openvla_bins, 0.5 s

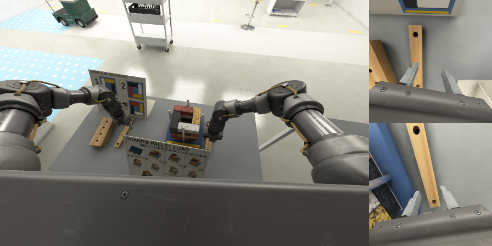R 163 111 800, 0 52 86, 98 16 -9, 50. L -381 20 823, 0 52 85, 91 35 -22, 58. Base. Camera 798, 0 -52 -86

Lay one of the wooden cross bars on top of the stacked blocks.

128 128 128 128 128 128 116 97 131 148 128 112 99 135 128 128 128
